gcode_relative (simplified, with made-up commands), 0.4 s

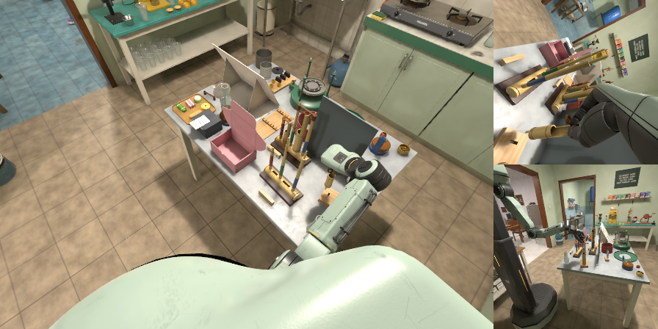R 278 -624 225, 5 -50 -86, 100 1 6, 0, tips 19 46 148, 22 67 150, 8 54 76, -13 52 68. Base. Head -39 55. Camera 86 -45 974, 45 -36 -82, -63 -78 0

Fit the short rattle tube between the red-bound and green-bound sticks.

G91 G1 X33.5 Y4.1 Z24.4 A-0.7 B-0.7 C-16.1 S0.0
